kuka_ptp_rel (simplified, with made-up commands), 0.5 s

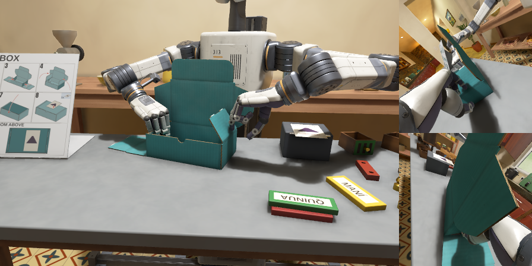R joints 69 35 -71 92 100 -55 -23, 542 -12 29, -12 24 -96, 31 93 19, 0, tips 10 41 123, 17 50 125, 6 45 63, -10 43 56, -22 42 50. L joints 78 63 -78 93 136 -64 -68, 524 220 85, 2 -33 -94, -7 94 -33, 21, tips 15 -22 124, 15 -73 126, 7 -44 74, -10 -40 66, -21 -39 60. Torso joints 576. Base. Camera 1151 444 287, -83 -46 -31, -49 87 1

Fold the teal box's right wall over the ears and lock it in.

R: PTP_REL {A1 -0.01, A2 -0.05, A3 0.02, A4 -0.11, A5 0.03, A6 -0.04, A7 -0.06}
R: GRIP(0.3)
R: SET_thumb({thumb_x 1.5, thumb_y 0.3, thumb_z -0.4})
R: SET_index({index_x 0.3, index_y 1.0, index_z 0.3})
L: PTP_REL {A1 0.79, A2 -1.47, A3 -0.62, A4 1.56, A5 -3.11, A6 1.51, A7 3.74}
L: SET_index({index_x -0.4, index_y 1.2, index_z 0.5})
